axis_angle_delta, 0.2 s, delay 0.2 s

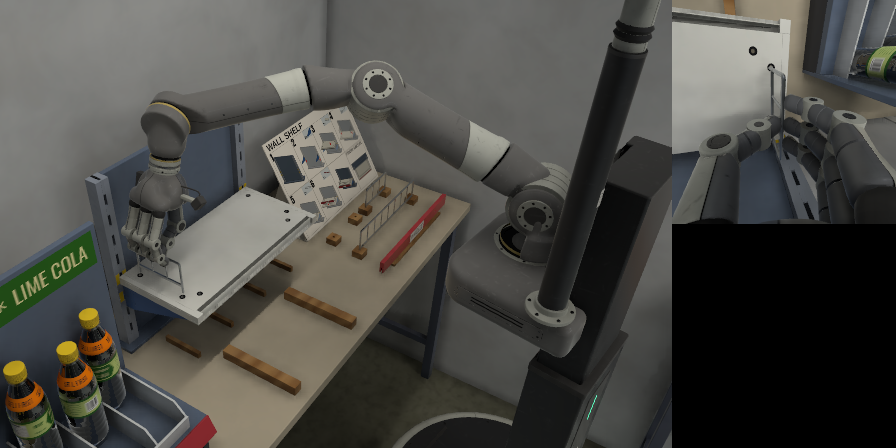R 629 511 303, -3 28 -96, -15 95 28, 0, tips 0 -15 175, 30 7 177, 0 8 177, -30 8 177. Base. Camera -325 1100 1159, 51 -63 -59, -76 -65 3

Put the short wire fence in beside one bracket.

position: 0.0 0.3 -0.3; rotation: 0.02 -0.02 -1.00 0.5; thumb: 0.0 1.3 -0.6; index: 0.0 -0.7 -0.3; middle: 0.0 -0.7 -0.3; ring: 0.0 -0.7 -0.3
base: 0.0 0.0 0.0
